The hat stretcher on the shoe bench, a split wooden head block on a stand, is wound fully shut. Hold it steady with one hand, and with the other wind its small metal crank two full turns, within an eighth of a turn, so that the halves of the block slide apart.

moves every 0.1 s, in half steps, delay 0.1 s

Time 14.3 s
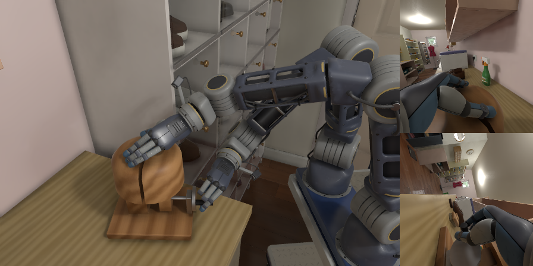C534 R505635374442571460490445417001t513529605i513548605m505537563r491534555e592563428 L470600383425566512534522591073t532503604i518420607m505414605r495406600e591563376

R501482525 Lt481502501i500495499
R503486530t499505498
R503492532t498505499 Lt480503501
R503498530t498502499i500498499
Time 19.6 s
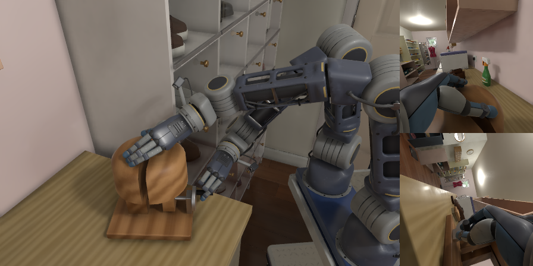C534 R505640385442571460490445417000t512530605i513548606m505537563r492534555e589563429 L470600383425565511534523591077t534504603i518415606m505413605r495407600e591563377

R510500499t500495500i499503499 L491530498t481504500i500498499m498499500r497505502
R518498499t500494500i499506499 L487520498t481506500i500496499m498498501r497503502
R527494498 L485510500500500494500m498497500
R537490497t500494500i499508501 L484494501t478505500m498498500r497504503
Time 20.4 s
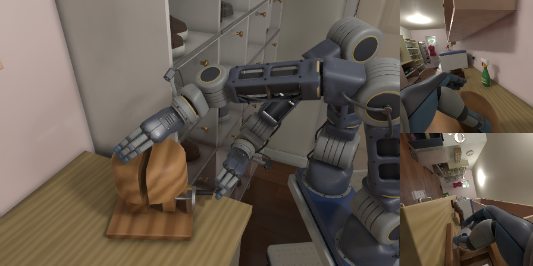C534 R517637384442571460490445417018t513518605i513561606m505537563r492534555e600560438 L467594383427568511534522591081t509512602i518411604m503410605r489411603e589563376

R523484499t500496500i500503500 L512460505t501499501r500499499
R516488499 L516464506t506499501
R510484499 L522468504t506499501
R512482498e514498525 L524470503
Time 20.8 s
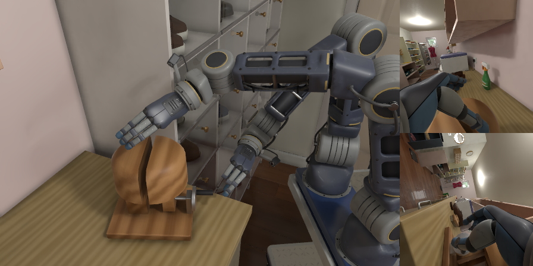C534 R520634384442571460490445417023t513515605i513563606m505537563r492534555e604559445 L470586384427568511534522591081t511511603i518411604m503410605r489410602e592562377

R510482499 L522472504
R507484502 L522476504
R506488498 L520484504
R504494499 L511492503
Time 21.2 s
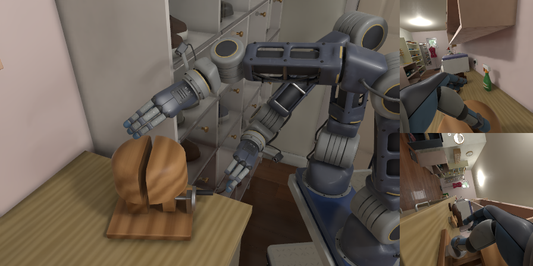C534 R521631384442571460490445417023t513515605i513564606m505537563r492534555e606559449 L475581385427567511534522591081t513510603i518411604m503410605r489410602e597561378

hold
hold
hold
hold
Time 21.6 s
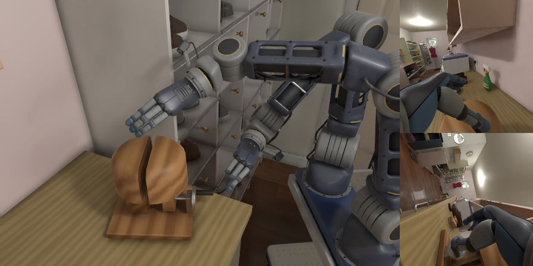C534 R521630384442571460490445417023t513515605i513564606m505537563r492534555e606559449 L475581385427568511534522591081t513510603i518411604m503410605r489410602e597561378

hold
hold
hold
hold
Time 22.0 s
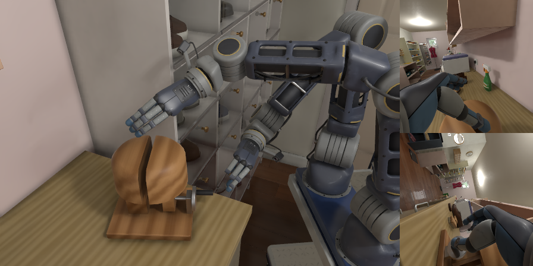C534 R521630384442571460490445417023t513515605i513564606m505537563r492534555e606559449 L475581385427568511534522591081t513510603i518411604m503410605r489410602e597561378

done
